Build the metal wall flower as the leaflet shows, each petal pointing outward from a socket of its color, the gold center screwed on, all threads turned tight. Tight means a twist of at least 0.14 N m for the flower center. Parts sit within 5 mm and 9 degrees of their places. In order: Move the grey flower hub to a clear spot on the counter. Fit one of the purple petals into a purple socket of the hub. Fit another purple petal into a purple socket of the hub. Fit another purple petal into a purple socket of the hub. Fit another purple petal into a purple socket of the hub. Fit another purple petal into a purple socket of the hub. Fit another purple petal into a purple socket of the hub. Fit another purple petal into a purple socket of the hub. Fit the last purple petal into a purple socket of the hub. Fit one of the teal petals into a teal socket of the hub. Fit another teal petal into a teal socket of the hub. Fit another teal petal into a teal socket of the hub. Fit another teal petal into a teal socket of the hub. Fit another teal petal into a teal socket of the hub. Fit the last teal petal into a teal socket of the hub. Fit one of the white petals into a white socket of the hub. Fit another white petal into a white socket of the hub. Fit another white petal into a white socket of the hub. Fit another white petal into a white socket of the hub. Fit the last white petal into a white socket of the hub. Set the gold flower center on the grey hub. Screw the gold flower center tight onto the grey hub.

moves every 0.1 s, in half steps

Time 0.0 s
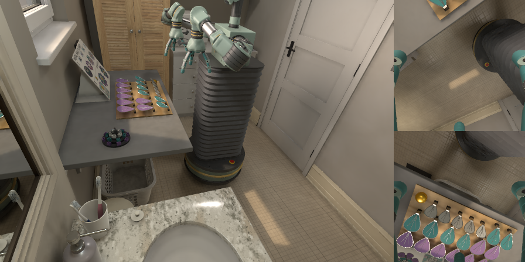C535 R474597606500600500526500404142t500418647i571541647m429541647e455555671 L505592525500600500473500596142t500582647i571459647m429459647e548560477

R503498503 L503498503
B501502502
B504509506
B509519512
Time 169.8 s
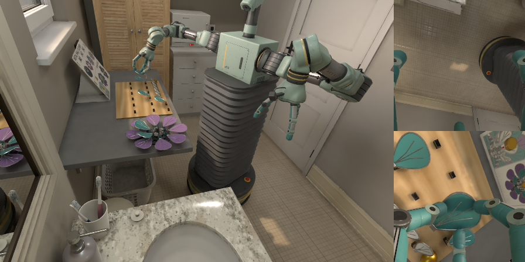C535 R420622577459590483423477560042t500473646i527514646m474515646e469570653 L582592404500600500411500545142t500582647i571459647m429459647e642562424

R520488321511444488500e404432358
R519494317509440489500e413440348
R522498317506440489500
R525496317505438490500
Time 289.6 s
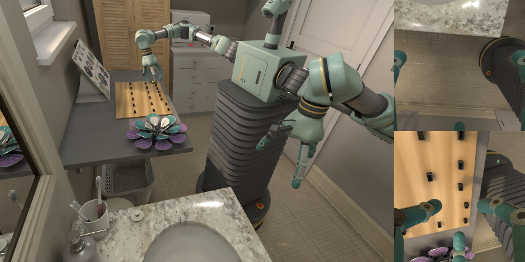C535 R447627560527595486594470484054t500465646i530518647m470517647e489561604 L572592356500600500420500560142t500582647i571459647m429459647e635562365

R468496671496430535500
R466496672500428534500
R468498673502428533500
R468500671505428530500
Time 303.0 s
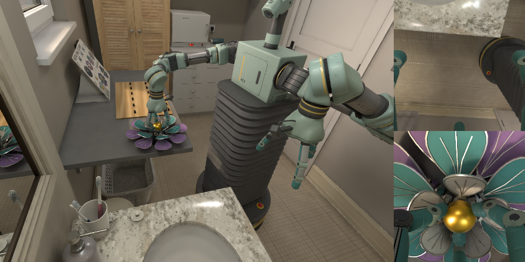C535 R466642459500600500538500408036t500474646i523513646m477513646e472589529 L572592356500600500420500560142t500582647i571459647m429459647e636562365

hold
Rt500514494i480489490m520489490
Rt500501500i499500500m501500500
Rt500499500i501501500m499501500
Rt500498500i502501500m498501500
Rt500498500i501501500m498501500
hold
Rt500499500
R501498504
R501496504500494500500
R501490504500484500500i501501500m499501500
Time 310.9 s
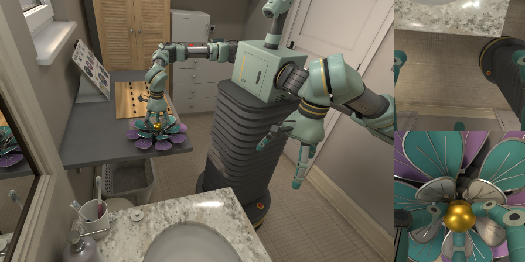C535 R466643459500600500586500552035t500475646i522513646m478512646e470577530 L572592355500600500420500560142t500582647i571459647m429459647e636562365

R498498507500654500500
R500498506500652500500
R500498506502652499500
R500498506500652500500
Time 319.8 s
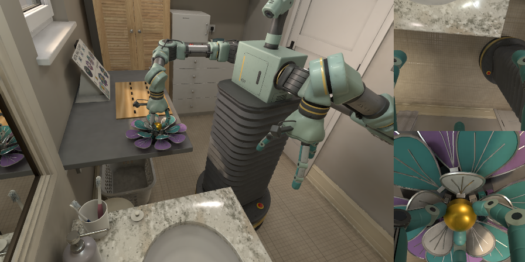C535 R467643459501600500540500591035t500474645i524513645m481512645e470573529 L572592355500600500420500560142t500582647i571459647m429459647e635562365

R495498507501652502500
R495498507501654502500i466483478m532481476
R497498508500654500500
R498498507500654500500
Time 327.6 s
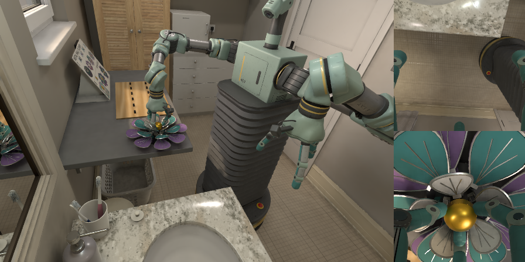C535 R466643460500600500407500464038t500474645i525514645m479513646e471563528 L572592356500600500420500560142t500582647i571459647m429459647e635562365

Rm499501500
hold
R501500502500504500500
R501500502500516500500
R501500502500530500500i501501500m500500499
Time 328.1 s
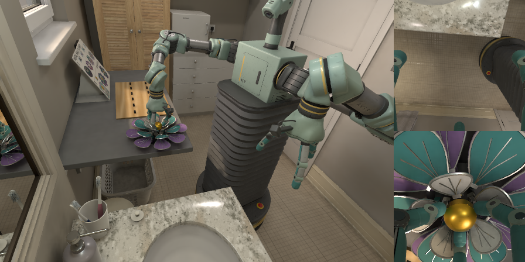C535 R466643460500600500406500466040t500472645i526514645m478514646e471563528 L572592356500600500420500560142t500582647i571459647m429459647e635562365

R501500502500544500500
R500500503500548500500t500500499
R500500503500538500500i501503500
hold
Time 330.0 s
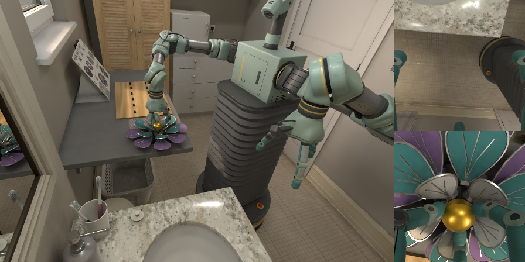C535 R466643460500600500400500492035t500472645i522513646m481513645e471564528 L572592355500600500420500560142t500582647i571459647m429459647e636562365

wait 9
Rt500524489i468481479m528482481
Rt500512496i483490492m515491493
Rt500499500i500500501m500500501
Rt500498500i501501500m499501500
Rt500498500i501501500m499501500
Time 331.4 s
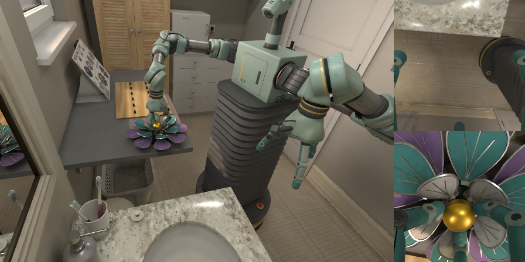C535 R466643460500600500400500492040t500470645i524515647m479514646e471564528 L572592355500600500420500560142t500582647i571459647m429459647e636562365

hold
hold
R503498503500510500500t500502500i500499499m499499499
R503498503500524500500
R503498503500538500500i500498499
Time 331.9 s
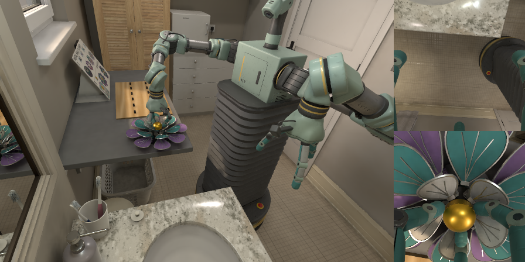C535 R466643460500600500400500496041t500470645i525515646m479515645e471564528 L572592355500600500420500560142t500582647i571459647m429459647e636562365

R501498504500546500500m499498500
R501498504500542500500i499499500m499497500
Rt500502500i499500500m499496500
Rt500502499
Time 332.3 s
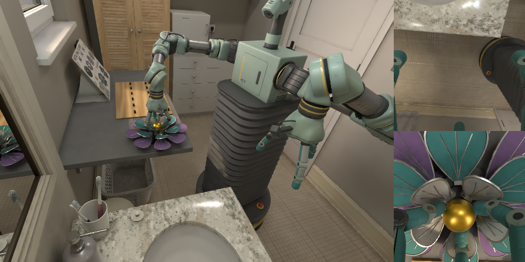C535 R466643460500600501401500517040t500470645i525514646m480516645e471564528 L572592355500600500420500560142t500582647i571459647m429459647e636562365

Rm498495500
hold
Rt500499501i500501501m494496501
Rt500497501i497499501m495498501
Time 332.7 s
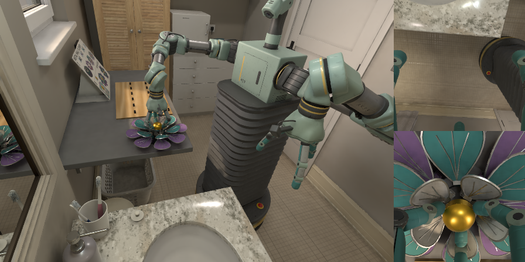C535 R466643460500600501402500519041t500470645i525514646m479515645e471564528 L572592355500600500420500560142t500582647i571459647m429459647e636562365

Rt500497501m496500501
Ri496497500
Rt500506499i491495497m507496498
Rt500517494i478487488m521488490
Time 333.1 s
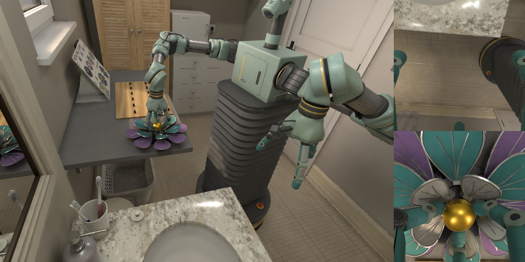C535 R466643460500600501402500519040t500470646i524514647m477513646e471564528 L572592355500600500420500560142t500582647i571459647m429459647e636562365

Rt500527488i467481477m532482479
Rt500527487i466480476m532482478
hold
hold
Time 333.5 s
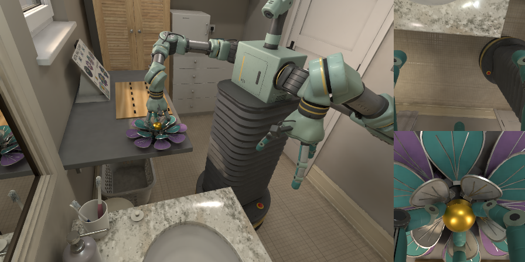C535 R466643460500600501402500519035t500473645i522513646m480512645e471564528 L572592355500600500420500560142t500582647i571459647m429459647e635562365

hold
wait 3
R503498503497514500500e498512501
R503500503498528501500
R503500503500548500500
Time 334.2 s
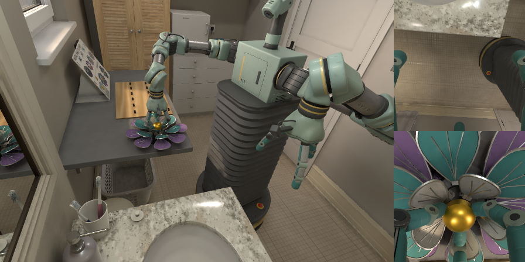C535 R466643460500600500404500527035t500473645i523513646m480513645e470565529 L572592356500600500420500560142t500582647i571459647m429459647e636562365

R501500502500564500500
R501500502500590500500
R500500503498614501500
R500500503498636501500
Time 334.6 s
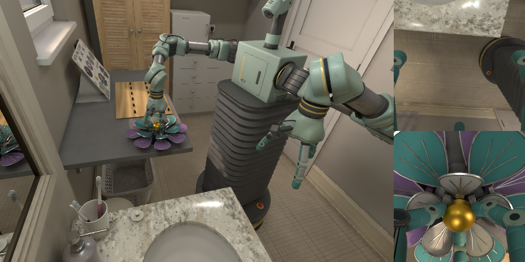C535 R466643460500600500427500568035t500473645i523512646m480513645e470567529 L572592356500600500420500560142t500582647i571459647m429459647e636562365

R500500503498646501500i466482477
R498500501500652500500
R498500501500652500500e497534500
R497500503500654500500
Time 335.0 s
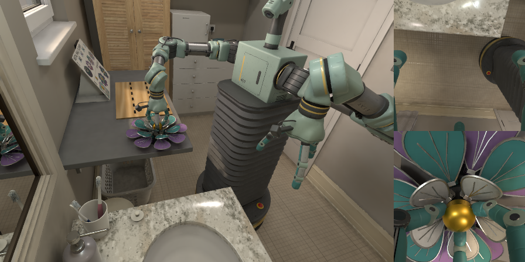C535 R467643460501600500498500600035t500473645i522513646m480513645e470570529 L572592355500600500420500560142t500582647i571459647m429459647e635562365

R497500503500654503500
R497498503500654503500
R495498504501654502500
R497500505500654500500
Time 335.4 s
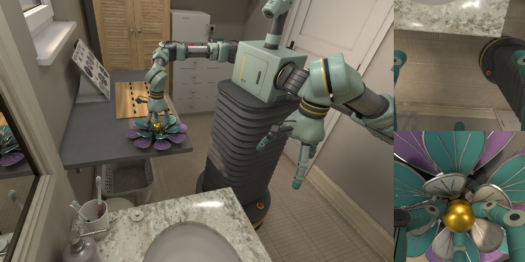C535 R467643460500600500572499570035t500473645i522513646m480512645e470575530 L572592355500600500420500560142t500582647i571459647m429459647e635562365

R497498505498654501500
R497500505500656503500
R497500505501656502500
R498498507501656502500
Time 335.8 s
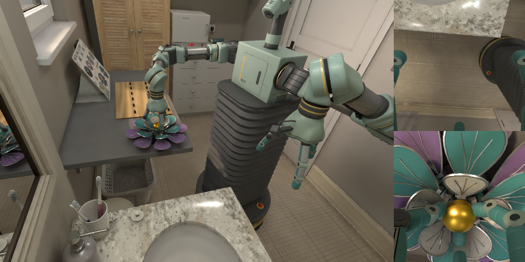C535 R466643460500600500600500495035t500473645i522513646m479512645e470580531 L572592355500600500420500560142t500582647i571459647m429459647e635562365

R498498507500654500500e505540496
R498498507500646500500
R500498506500636500500
R500498506501612502500
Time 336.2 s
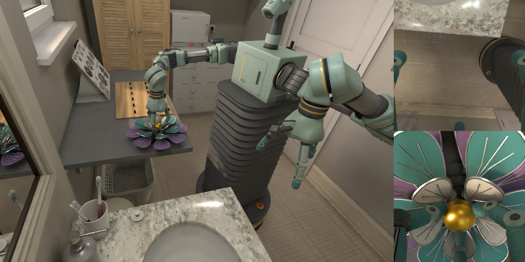C535 R466643460500600499568499427035t500473645i522513646m480513645e471586531 L572592355500600500420500560142t500582647i571459647m429459647e635562365

R501498507503586500500
R501498507503554500500
hold
R502498506
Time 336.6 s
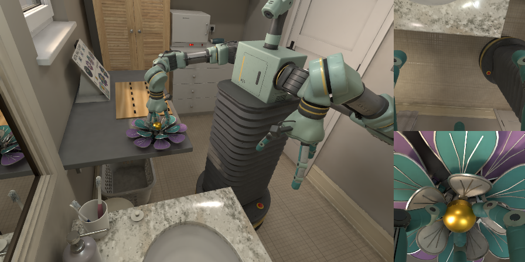C535 R466643460500600500544500410035t500474645i522514646m480513645e471588531 L572592355500600500420500560142t500582647i571459647m429459647e635562365

hold
hold
hold
Rt500513495i481490491m518489491
Rt500501500i499500500m501500500
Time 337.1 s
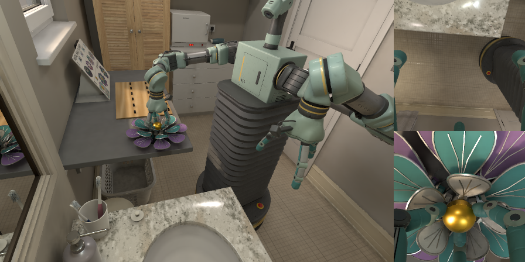C535 R466643460500600500543500410036t500473645i522514646m479513645e471588530 L572592355500600500420500560142t500582647i571459647m429459647e636562365

Rt500499500i501501500m499501500
Rt500498500i502501500m499501500
hold
hold
R501496504500494500500t500498500
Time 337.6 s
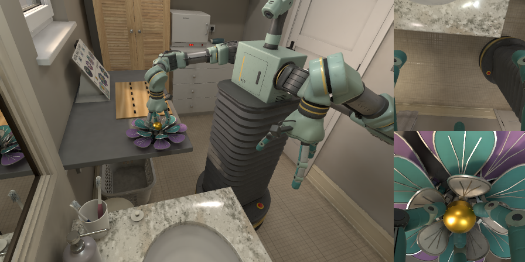C535 R466643460500600500543500410040t500472645i523516646m476515646e471588530 L572592355500600500420500560142t500582647i571459647m429459647e635562365

R500490506500484500500i502499500
R500488506500470500500m502499499
R500490506500458500500
R501492504499442498500
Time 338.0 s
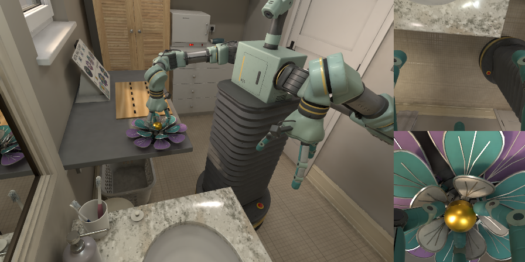C535 R466642461500600501553501416043t500470645i525515646m475515646e471586531 L572592355500600500420500560142t500582647i571459647m429459647e635562365

R501494504499422498500
R503496503499404498500m505499499
R501496504500392500500t500502500i499500500m505499499
R503496503500390500500
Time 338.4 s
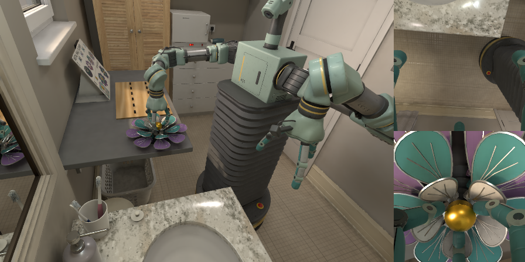C535 R466642461500600500585500448043t500470645i525515646m475514646e470583531 L572592355500600500420500560142t500582647i571459647m429459647e635562365

R503498503500394500500m506499498
R503498503500408500500
R501498504500426500500m507499498
R501500504500442500500
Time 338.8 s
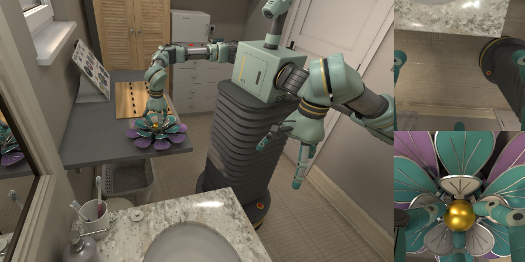C535 R466642460500600501600500497041t500472645i525515646m475514645e470579531 L572592355500600500420500560142t500582647i571459647m429459647e636562365

R501504504499454498500
R501506504499466498500m507499498
R500506506m508500498
R500504506500490500500
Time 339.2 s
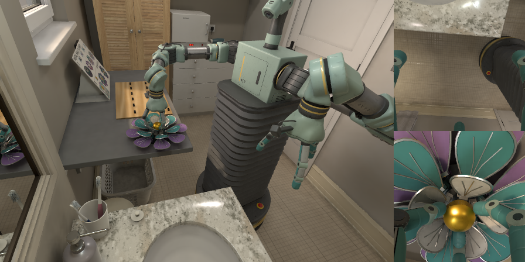C535 R466642460500600500598500518041t500472645i525515646m476514645e470578531 L572592355500600500420500560142t500582647i571459647m429459647e636562365

hold
hold
Rt500501500m507498498
Rt500501501i497497500m498500501
Rt500501502m497500502
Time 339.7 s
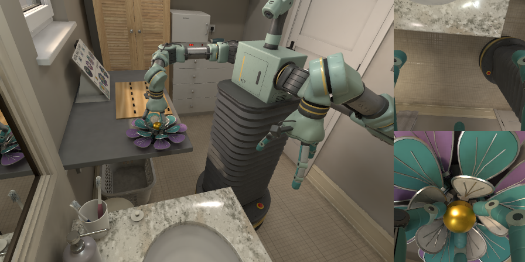C535 R466643460500600500598500520040t500472645i524515646m477515645e470578531 L572592355500600500420500560142t500582647i571459647m429459647e635562365

Rt500496501
Rt500503499i495497498m506495498
Rt500514494i481489491m521487490
Rt500525488i470483481m533481480
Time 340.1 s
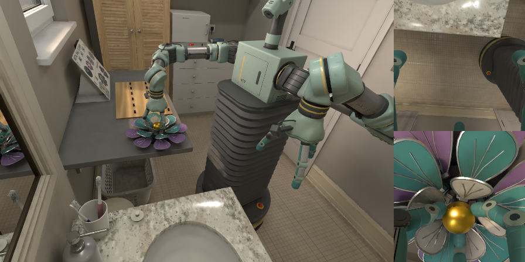C535 R466643461500600500598500520037t500473645i521513646m476514646e470579531 L572592356500600500420500560142t500582647i571459647m429459647e635562365

Rt500527486i468482478m535480476
Rt500526487m534480477
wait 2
R501500504500514500500
R501502504500528500500
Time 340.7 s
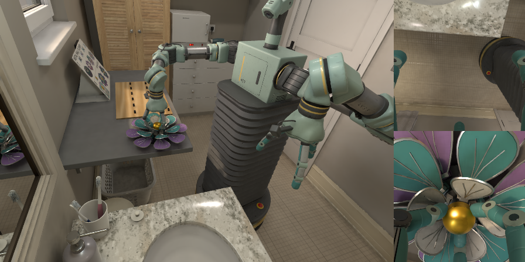C535 R466643461500600500598500519035t500475645i521512645m477514646e470579531 L572592355500600500420500560142t500582647i571459647m429459647e635562365

R501504504500546500500e503524497
R500504503500560500500
R500502503500580500500
R500502503500594500500
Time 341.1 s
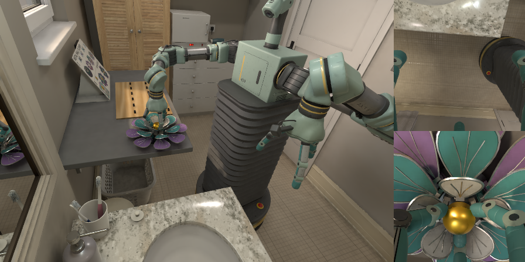C535 R466643461501600500600499491035t500475645i521512645m477515645e470582531 L572592356500600500420500560142t500582647i571459647m429459647e636562365

R500502503501590502500
R500504503500574503500
R500504503500548503500
hold
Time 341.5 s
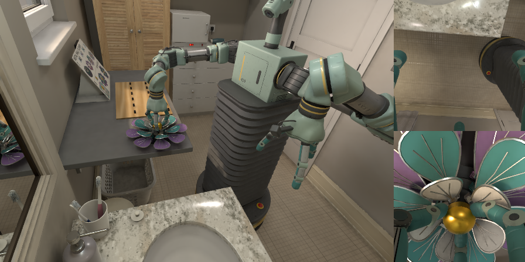C535 R466643461500600500587500451035t500475645i521512645m478515645e470584531 L572592355500600500420500560142t500582647i571459647m429459647e636562365

R500504503498512501500i467484478m532478477
hold
hold
hold
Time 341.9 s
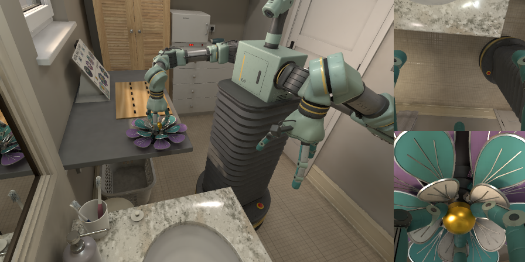C535 R466643461500600500585499447035t500475645i521512645m477515645e470585531 L572592356500600500420500560142t500582647i571459647m429459647e635562365

R500502503501514502500
R500502503501528502500
R500502503501544502500
R500504503500554500500
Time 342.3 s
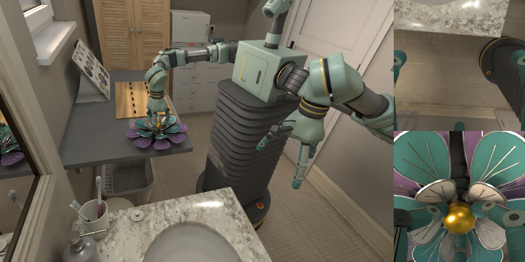C535 R466643461500600500579500438035t500475645i521512645m478515645e471585531 L572592355500600500420500560142t500582647i571459647m429459647e635562365

R498504504500558500500
R498502504502552499500
R497502503503538500500
hold
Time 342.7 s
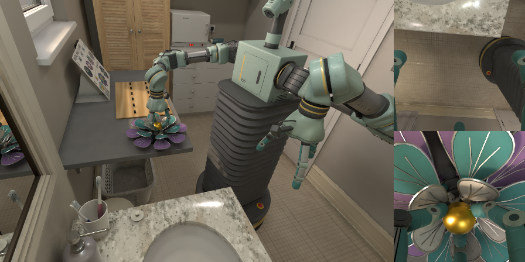C535 R466643461500600500559499420035t500475645i521513645m477515645e471587531 L572592355500600500420500560142t500582647i571459647m429459647e635562365

hold
R498502504500504500500
hold
Ri468484479
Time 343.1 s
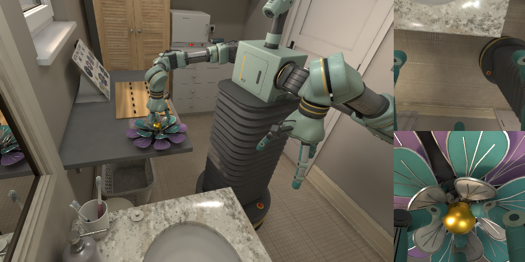C535 R466643461500600500556500417035t500475645i521513645m477515645e471588531 L572592355500600500420500560142t500582647i571459647m429459647e635562365

Rt500519491i474487486m526483484
Rt500507498i491495497m510494497
Rt500499500i501500500m499500500
Rt500498500i501501500m498501500
Rt500498500i501500500
hold
R500502503500498500500
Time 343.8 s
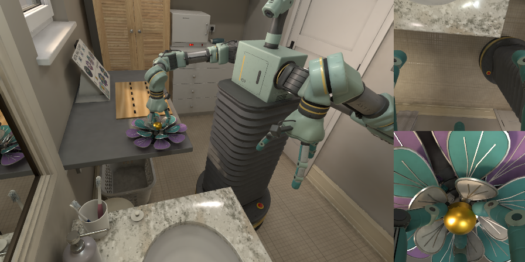C535 R466643461500600500556500417039t500474645i524514646m476516645e471588531 L572592356500600500420500560142t500582647i571459647m429459647e635562365

R500494503500488500500t500498500
R500488503500478500500t500497500
R500486503500468500500i499499499m499500500
R501490502500460500500
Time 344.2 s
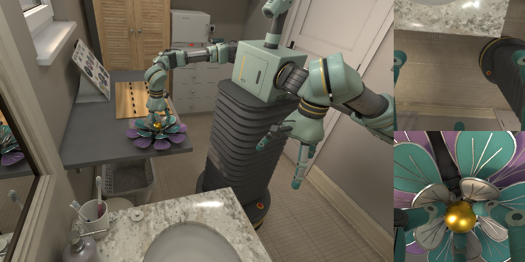C535 R466642461500600500564500424042t500471644i524515646m474516646e471586531 L572592355500600500420500560142t500582647i571459647m429459647e635562365

R501492502500448500500
R501494502500440500500t500502500
R500496503500444500500i498499499
R501498504500452500500
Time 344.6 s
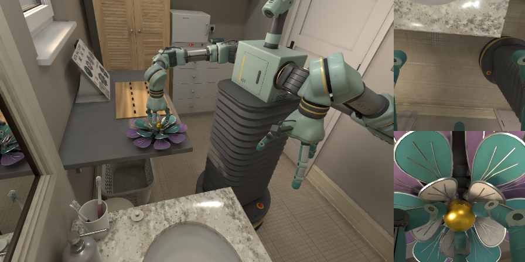C535 R466642461500600500584500446041t500473645i524515645m474516646e470584531 L572592355500600500420500560142t500582647i571459647m429459647e636562365

R500502503500460500500i498498499
R500506503500464500500m501500500
R501506502500474500500
hold
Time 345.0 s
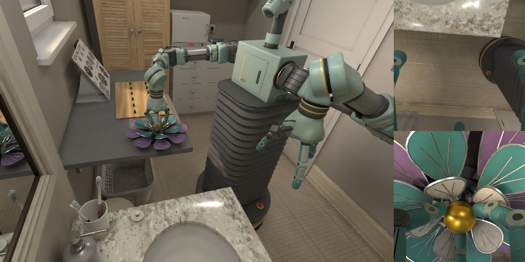C535 R466643461500600500592500462040t500473645i523514645m474516646e470583531 L572592355500600500420500560142t500582647i571459647m429459647e636562365

hold
Ri499498500
hold
Rt500496502i503500502m501498501
Rm502497501
R501500504i503501501
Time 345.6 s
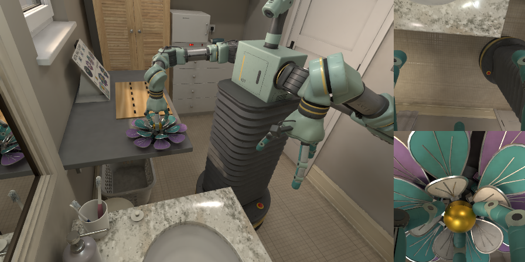C535 R466643460501600500593500463042t500470646i524515646m475515647e470583531 L572592355500600500420500560142t500582647i571459647m429459647e636562365

Rm501499500
Rt500510497i487492495m513492494
Rt500521491i474484486m526485485
Rt500528486i466480477m535480476
hold
